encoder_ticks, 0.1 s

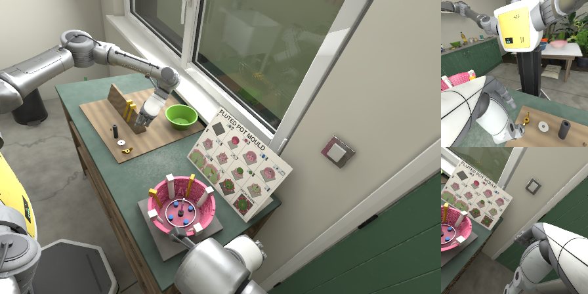R joints 60 125 -51 113 -69 56 -167, 449 -463 333, 0 0 -100, 100 0 0, 104, tips 9 -10 133, 25 112 135, 6 113 135, -11 113 131. L joints 87 53 -81 82 139 -104 -76, 557 230 164, -32 28 -91, 69 72 -2, 21, tips 14 -25 134, 17 -77 135, 7 -47 80, -11 -43 71. Torso joints 652. Base. Camera 237 -513 867, 55 46 -70, 77 -60 22
2725,3468,1463,3338,1265,2680,143,104,9,-10,133,25,112,135,6,113,135,-11,113,131,3042,2647,1132,2984,3633,866,1187,21,14,-25,134,17,-77,135,7,-47,80,-11,-43,71,652,0,0,2048

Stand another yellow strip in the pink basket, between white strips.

2725,3468,1461,3339,1265,2678,142,104,9,-10,133,25,112,135,7,113,135,-11,113,131,3068,2629,1054,2935,3565,761,992,22,14,-25,134,16,-77,135,7,-47,80,-11,-44,70,653,0,0,2048
